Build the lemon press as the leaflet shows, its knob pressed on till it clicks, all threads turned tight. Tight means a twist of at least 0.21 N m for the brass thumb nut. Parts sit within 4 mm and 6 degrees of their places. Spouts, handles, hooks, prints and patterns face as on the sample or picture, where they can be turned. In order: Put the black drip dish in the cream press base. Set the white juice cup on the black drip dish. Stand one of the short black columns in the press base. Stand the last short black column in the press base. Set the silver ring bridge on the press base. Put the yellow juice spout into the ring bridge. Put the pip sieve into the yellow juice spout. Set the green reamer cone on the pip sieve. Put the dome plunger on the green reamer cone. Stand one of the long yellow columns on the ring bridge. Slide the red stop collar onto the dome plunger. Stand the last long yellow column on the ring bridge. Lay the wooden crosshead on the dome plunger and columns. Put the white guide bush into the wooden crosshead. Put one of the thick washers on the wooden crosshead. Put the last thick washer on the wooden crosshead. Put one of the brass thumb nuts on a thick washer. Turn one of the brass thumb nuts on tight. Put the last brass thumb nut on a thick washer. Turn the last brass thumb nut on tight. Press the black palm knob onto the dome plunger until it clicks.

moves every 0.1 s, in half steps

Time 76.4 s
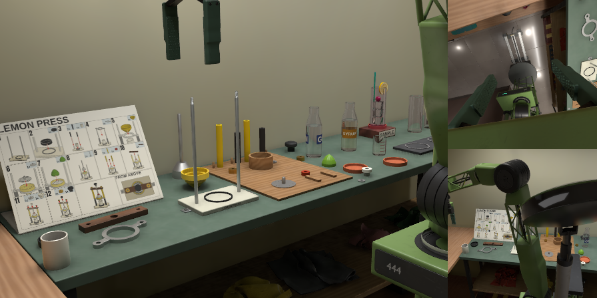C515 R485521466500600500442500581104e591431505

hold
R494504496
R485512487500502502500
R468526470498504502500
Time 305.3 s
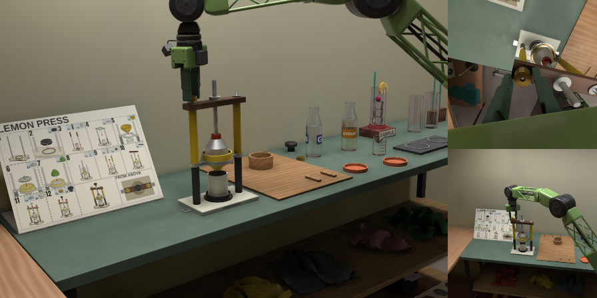C515 R476561600500600500536500593036e592495601

R500500500500418500500
R500500500500418500500
R500500500500418500500
R500500500500418500500
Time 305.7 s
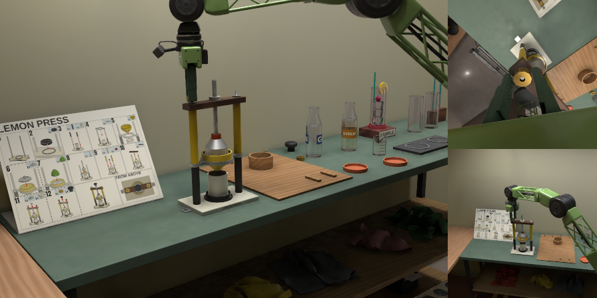C515 R476561600500600500476500597036e592495601

R500500500500418500500
R500500500500418500500
R500500500500418500500
R500500500500418500500
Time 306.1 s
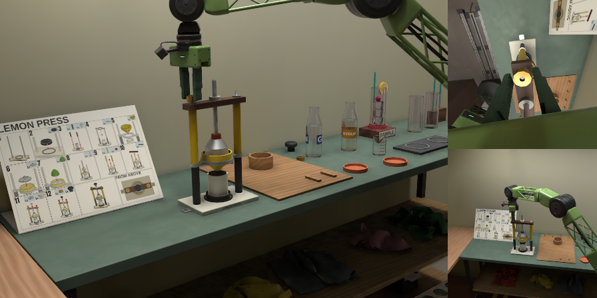C515 R476562600500600500425500566036e592495601

R500500500500418500500
R500498500502418500500
R500500500502418500500
R500502500500418500500
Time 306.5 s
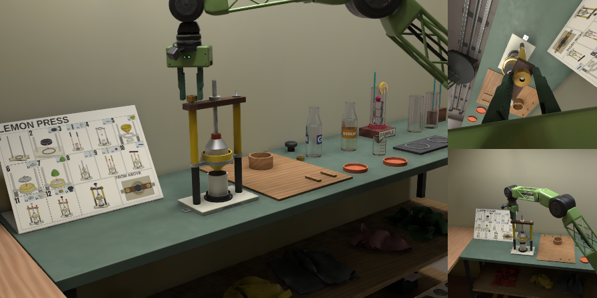C515 R476561600500600500402500519036e592495601

R500500500500418500500
R500500500500416500500
R500500498500416500500
R500500500500418500500
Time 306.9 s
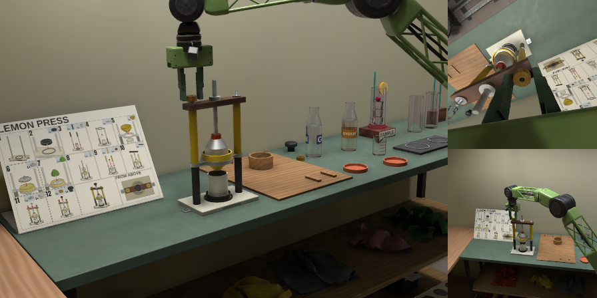C515 R476562600500600500412500452036e592495601

R500500500500418500500
R500500500500424500500
R500500500500440500500
R500500500500460500500
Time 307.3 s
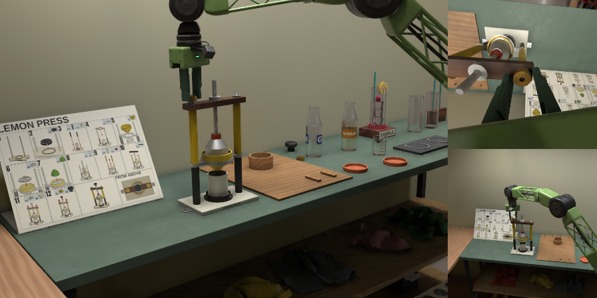C515 R476561600500600500446500416036e592495601

R500500500500480500500
hold
hold
R500500500500500500482
hold
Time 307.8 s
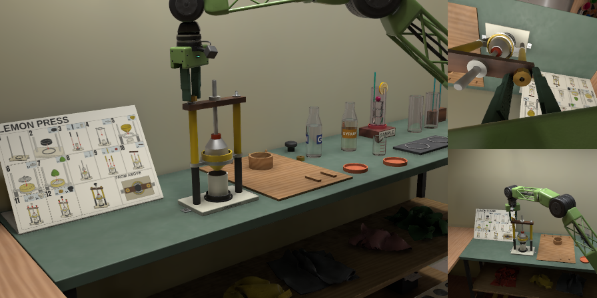C515 R476562600500600500450500413035e592495601

hold
hold
hold
hold
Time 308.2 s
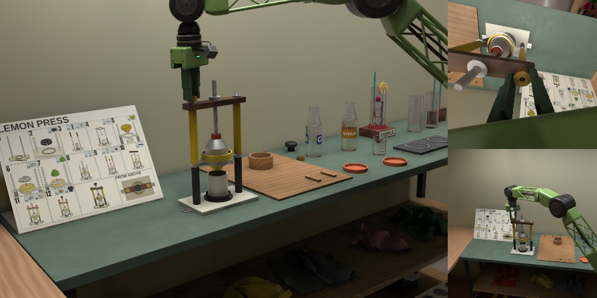C515 R476562600500600500450500413027e592495601

R500500500500510500500
R500500500500542500500
R500500500500570500500
R500500498500582500500
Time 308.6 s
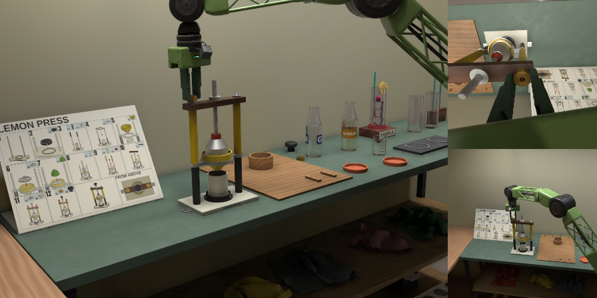C515 R476562600500600500429500430026e592495601

R500500498500584500500
R500500498500586500500
R500500500500586500500
R500500500500584500500
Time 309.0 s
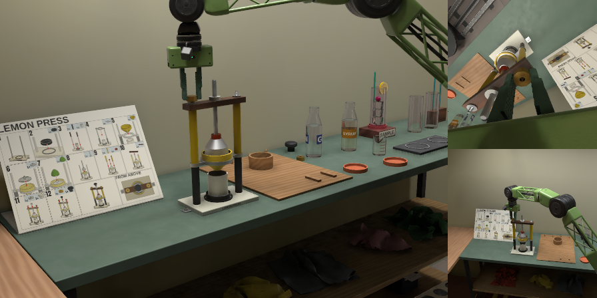C515 R476562600500600500401500485026e592495601

R498500500500584500500
R498500498500584500500
R498500498500584502500
R498500498500584502500
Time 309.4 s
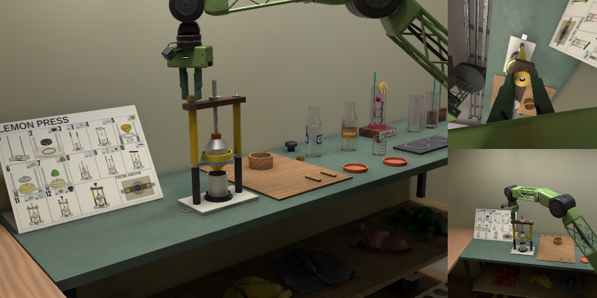C515 R476562600500600500411500546026e592495601

R498500500500586500500
R498500500500586500500
R498500500500584502500
R498500498500584502500
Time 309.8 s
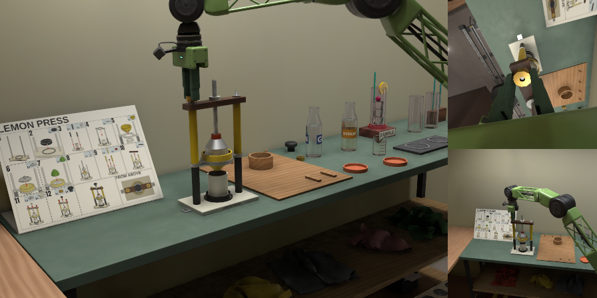C515 R476562600500600500455500589026e592495601

R498500498500584500500
R498500498500584500500
R498500500500584502500
R498500500500584502500
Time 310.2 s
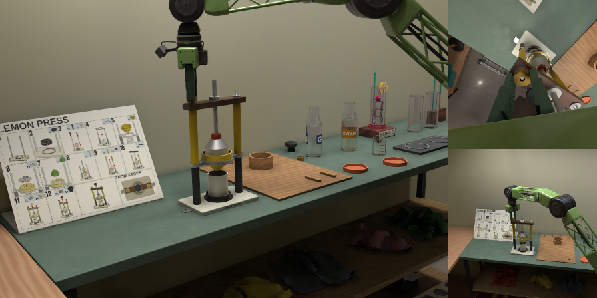C515 R476562600500600500515500599026e592495601

R498500500500586500500
R498500500500586500500
R498500500500584500500
R498498500500584500500
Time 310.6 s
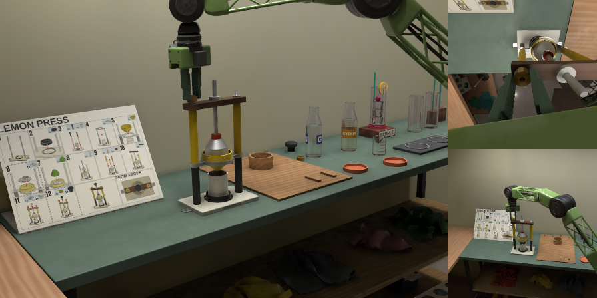C515 R476562600500600500570500571026e592495601

R498498500500584500500
R498498500500584500500
R498498500500584500500
R498498500500586500500
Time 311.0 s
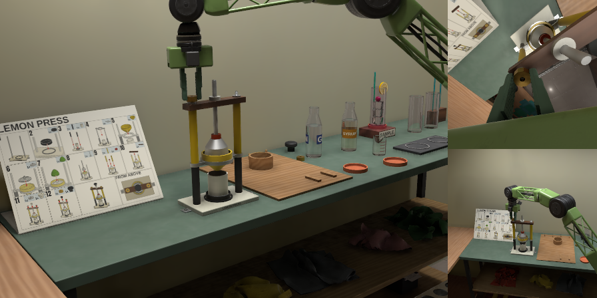C515 R476562600500600500599500517026e592495601

R498498500500586500500
R498498500500584500500
R498498500500584500500
R500498500500584500500
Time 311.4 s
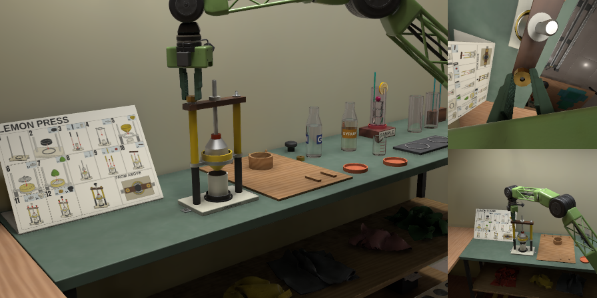C515 R476562600500600500590500456026e592495601

R500498500500584500500
R500498500500584500500
R500498500500586500500
R500498500500580500500
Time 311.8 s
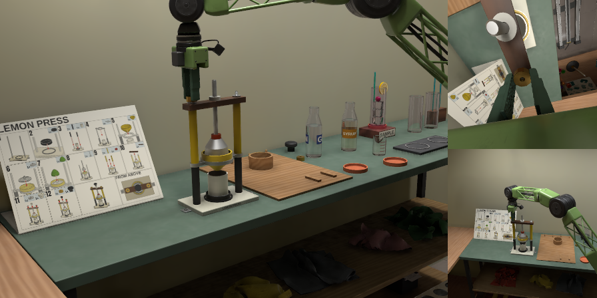C515 R476562600500600500547500412026e592495601

R500498500500550500500
hold
hold
hold
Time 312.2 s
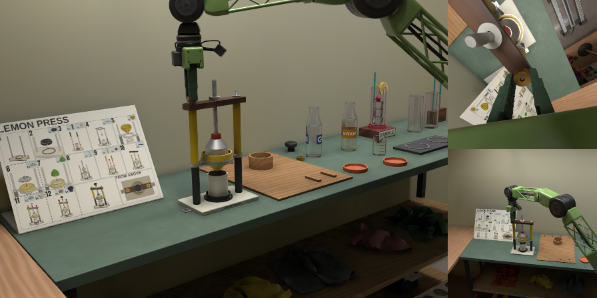C515 R476562600500600500527500404026e592495601

R500498500500500500510
R500498500500500500509
hold
hold
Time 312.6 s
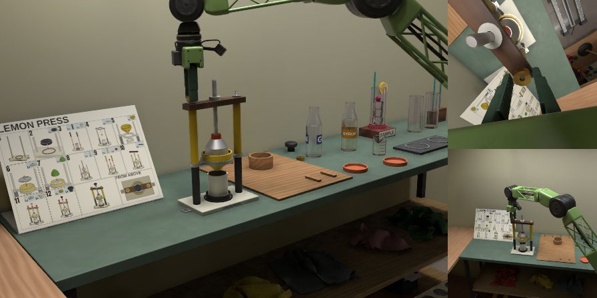C515 R476561600500600500527500404036e592495601

R500500500500482500500
R500500500500450500500
R500500500500426500500
R500500500500418500500
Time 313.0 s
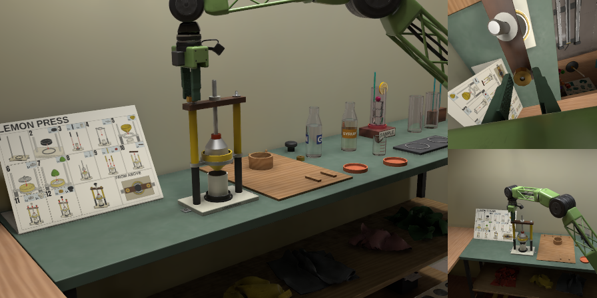C515 R476562600500600500561500421036e592495601

R500500500500418500500
R500500500500418500500
R500500500500418500500
R500500500500418500500
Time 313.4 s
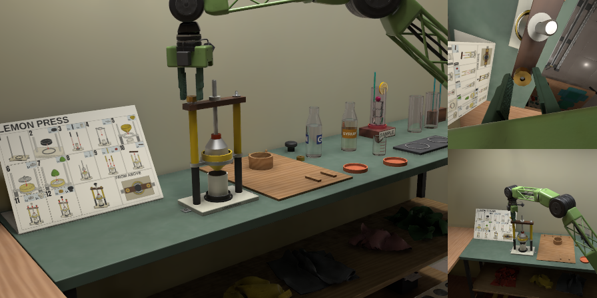C515 R476562600500600500595500470036e592495601

R500500500500418500500
R500500500500418500500
R500500498500418500500
R500500498500416500500
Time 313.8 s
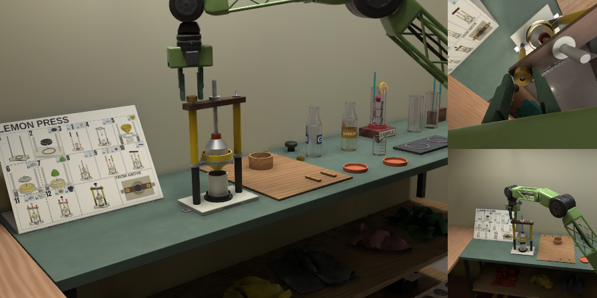C515 R476562600500600500595500530036e592495601

R500500500500416500500
R500500502500418500500
R500500500500418500500
R500500500500418500500
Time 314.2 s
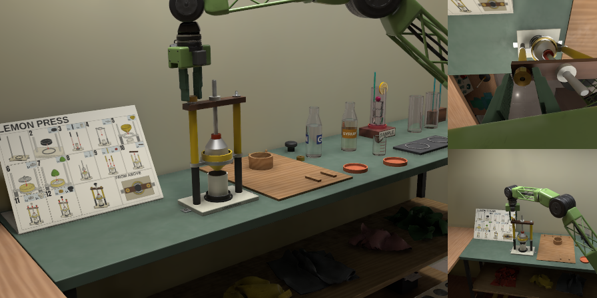C515 R476562600500600500561500580036e592495601

R500500500500418500500
R500500500500418500500
R500500500500418500500
R500500500500418500500
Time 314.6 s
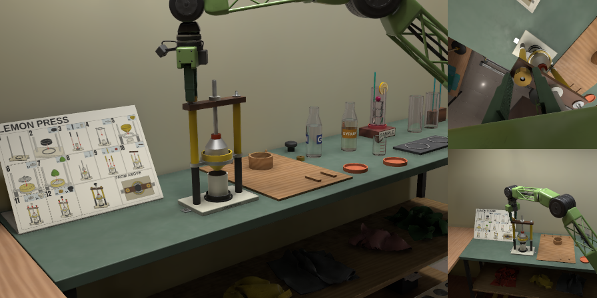C515 R476562600500600500504500600036e592495601

R500500500500418500500
R500500500500418500500
R500500500500418500500
R500500500500418500500
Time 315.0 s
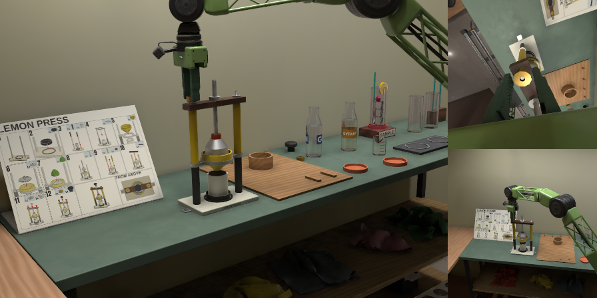C515 R476562600500600500447500585036e592495601

R500500500500418500500
R500500500500418500500
R500500500500418500500
R500500500500418500500
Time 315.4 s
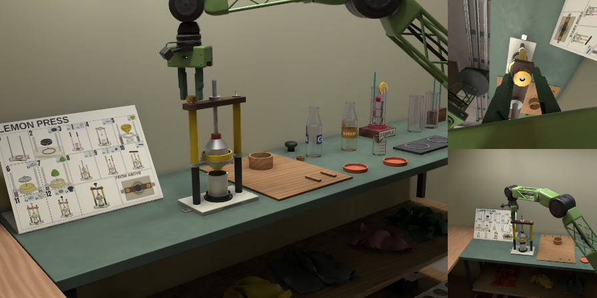C515 R476562600500600500411500546036e592495601

R500500500500418502500
R500500500500416502500
R500500500502416500500
R498502500502418500500
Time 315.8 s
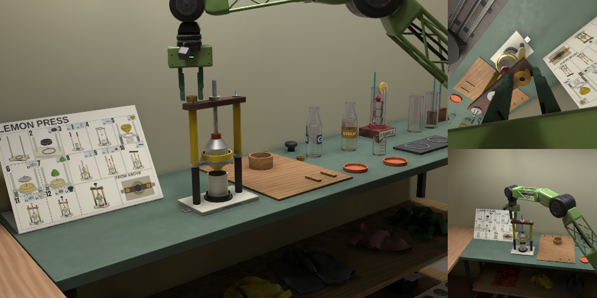C515 R476562600500600500402500479036e592495601

R500500498500418500500
R502498500500418500500
R500500500500418500500
R500500500500424500500
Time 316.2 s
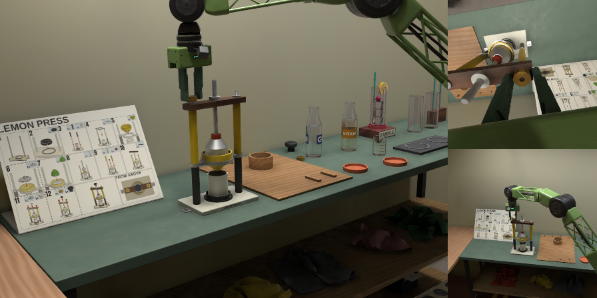C515 R476562600500600500432500427036e592495601

R500500500500442500500
R500500500500462500500
R500500500500482500500
R500500500
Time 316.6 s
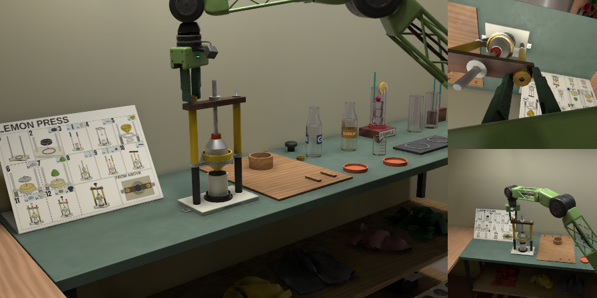C515 R476562600500600500451500413036e592495601

hold
R500500500500500500482
R500500500
hold
hold
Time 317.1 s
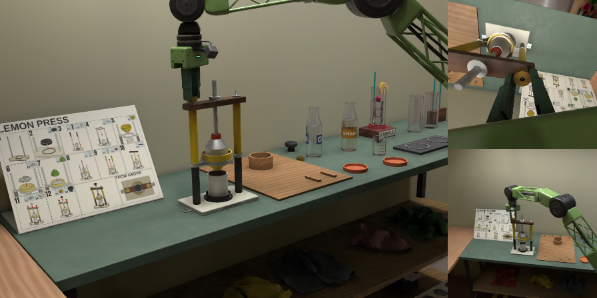C515 R476562600500600500451500413027e592494601

hold
hold
R500500500500514500500
R500500500500546500500
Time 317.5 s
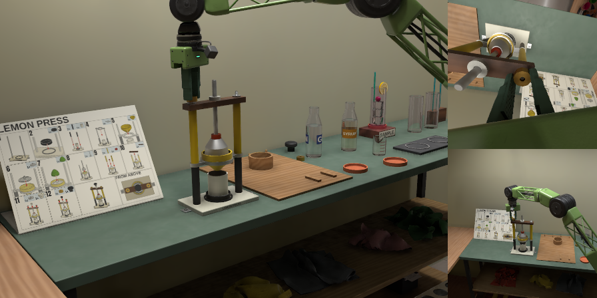C515 R476562600500600500448500415026e592494601

R500500500500572500500
R500500500500582500500
R500500500500584500500
R500500500500586500500
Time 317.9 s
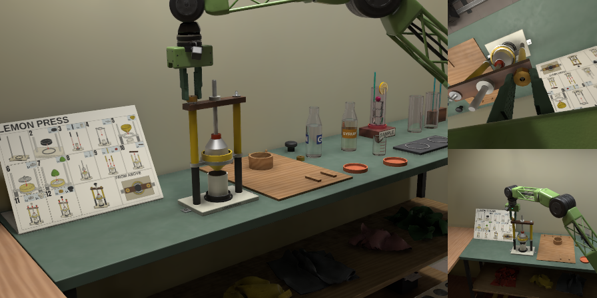C515 R476562600500600500410500456026e592494601

R500500500500586500500
R500500500500584500500
R500500500500584500500
R500500500500584500500
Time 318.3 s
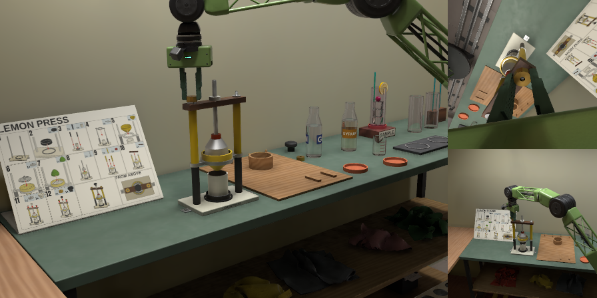C515 R476562600500600500402500517026e592495601

R500500500500584500500
R500500500500586500500
R500500500500586500500
R500500500500584500500
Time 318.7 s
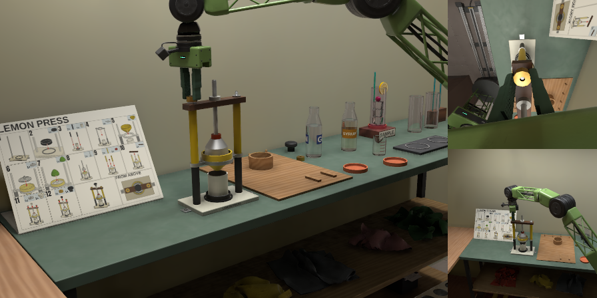C515 R476562600500600500431500572026e592495601

R500500500500584500500
R500500500500584500500
R500500500500584502500
R500500500500586502500
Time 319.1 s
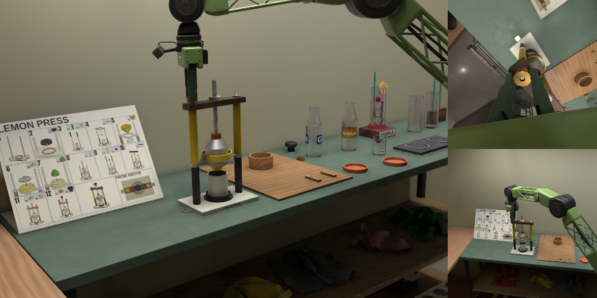C515 R476562600500600500485500599026e592495601

R500500500500586500500
R500500498500584500500
R500500498500584500500
R500500498500584500500
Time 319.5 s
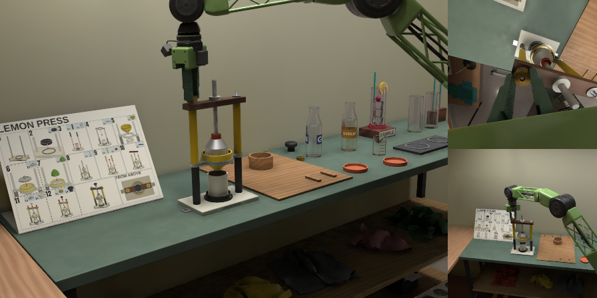C515 R476562600500600500546500589026e592495601

R500500500500584500500
R500500500500584500500
R500498500500586500500
R500498498500586502500
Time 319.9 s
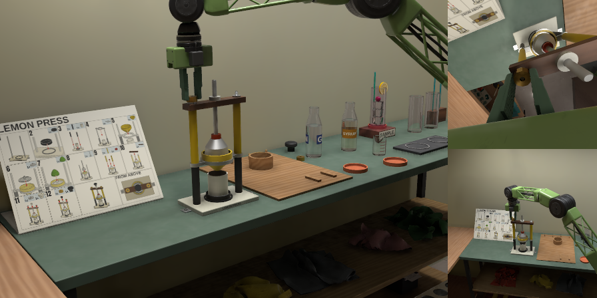C515 R476562600500600500589500545026e592495601

R500498498500584502500
R500498498500584500500
R500498498498584500500
R500498498498584502500
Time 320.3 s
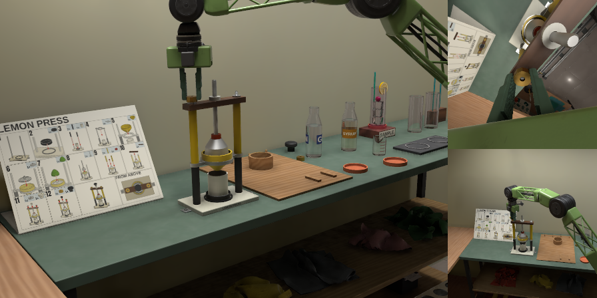C515 R476562600500600500600500492026e592495601

R500498498500586502500
R500498498500586500500
R500498498500584500500
R500498500500584500500
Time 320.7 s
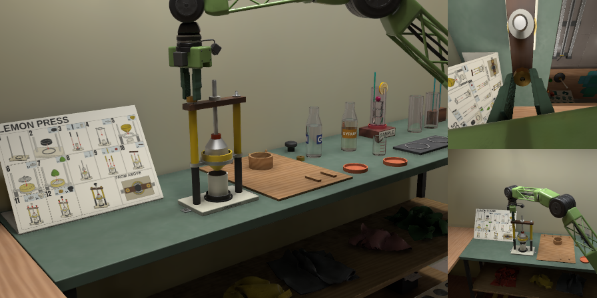C515 R476562600500600500571500429026e592495601

R500498498500584500500
R498498498500578500500
R498498498500548500500
hold
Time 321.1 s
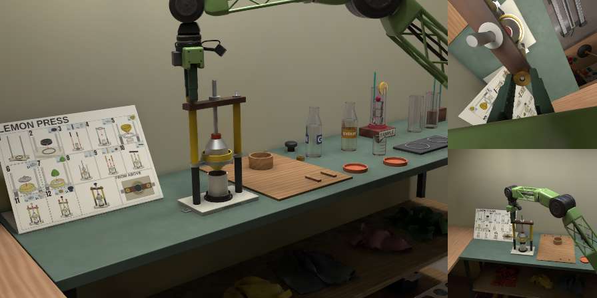C515 R476562600500600500527500404026e592495601

hold
R500498500500498500510
R498498500500498500509
hold
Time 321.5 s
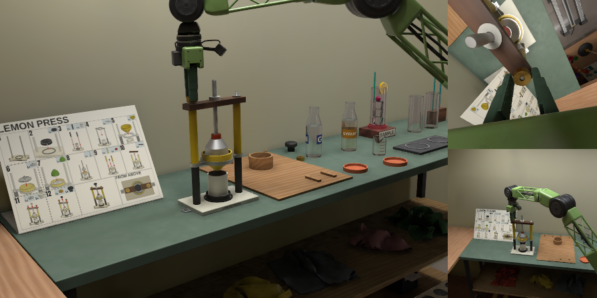C515 R476561600500600500526500404036e592495601

R500502500500500500500
hold
R500500500500480500500
R500500500500446500500
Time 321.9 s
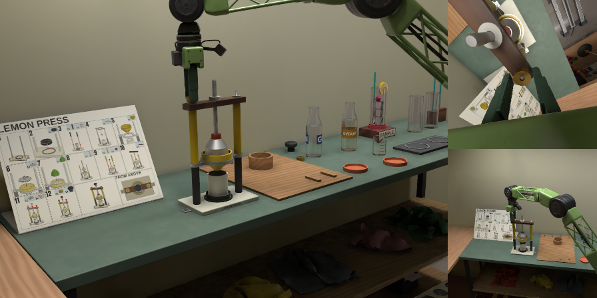C515 R476562600500600500531500405036e592495601

R500500500500424500500
R500498500500418500500
R500500500500418500500
R500500500500418500500
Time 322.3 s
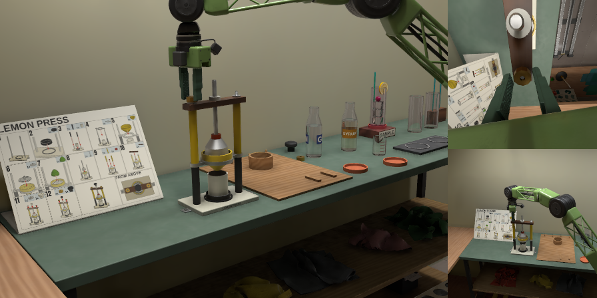C515 R476562600500600500578500438036e592495601

R500500500500418500500
R500502500500418500500
R500500500500418500500
R500498500500416500500
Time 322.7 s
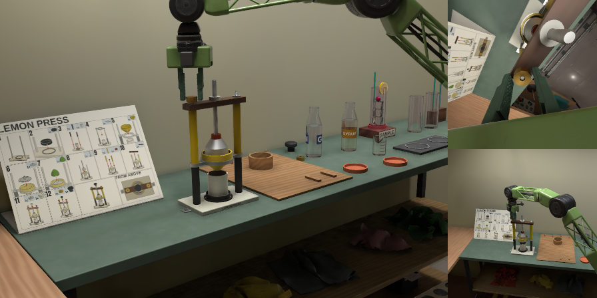C515 R476562600500600500600500494036e592495601

R500500500500416500500
R500500500500418500500
R500500500500418500500
R500500500500418500500
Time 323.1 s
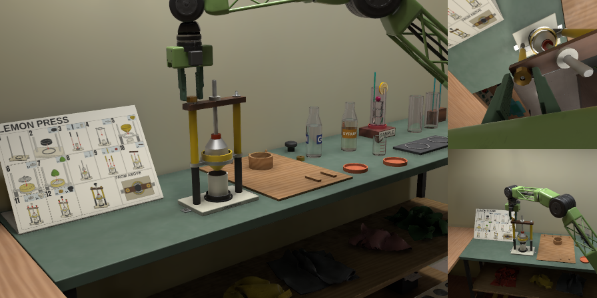C515 R476562600500600500585500552036e592495601

R500500500500418500500
R500500500500418500500
R500500500500418500500
R500500500500418500500
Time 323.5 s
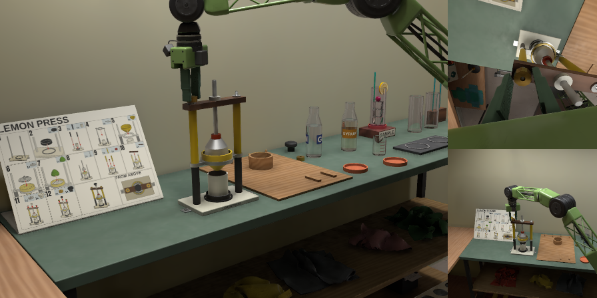C515 R476562600500600500540500592036e592495601

R500500500500418500500
R500500500500418500500
R500500500500418500500
R500500500500418500500
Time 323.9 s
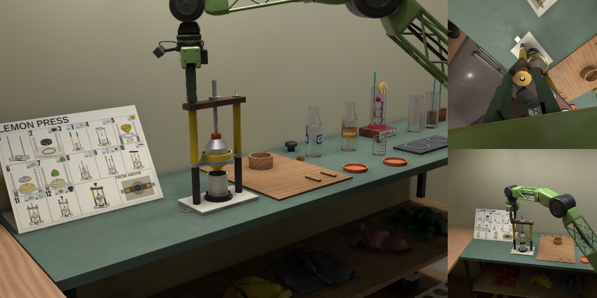C515 R476561600500600500481500598036e592495601

R500502500502418500500
R500500500502418500500
R500498498500418500500
R500500500500418500500
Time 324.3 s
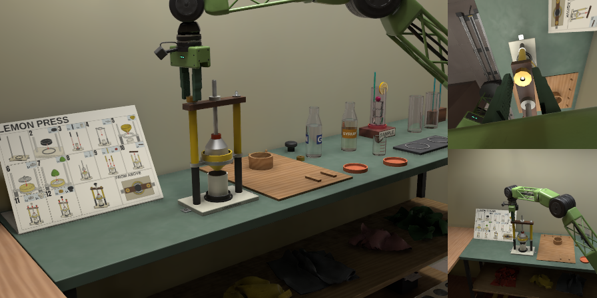C515 R476562600500600500428500570036e592495601

R500500500500416500500
R500500500500416500500
R500500500500418500500
R500500500500418500500
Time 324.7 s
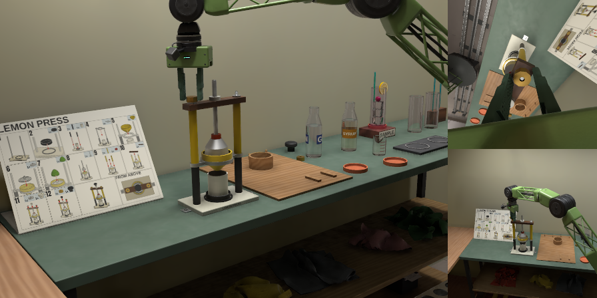C515 R476562600500600500401500516036e592495601

R500500500500418500500
R500502500500418500500
R500500500500418500500
R500498500500418500500
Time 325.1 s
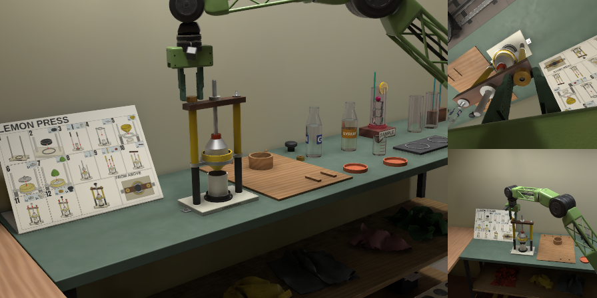C515 R476562600500600500410500456036e592495601

R500500500500418500500
R502500500500426500500
R500500500500444500500
R500500500500464500500
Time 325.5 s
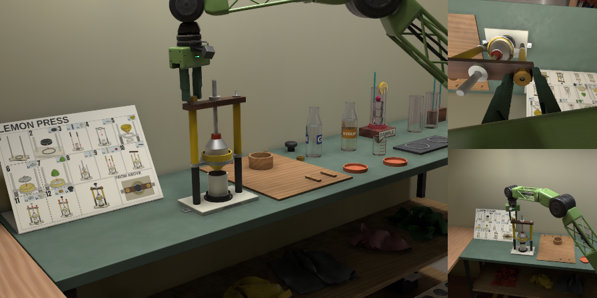C515 R476562600500600500444500417036e592495601

R500500500500484500500
hold
hold
R500500500500500500482
hold
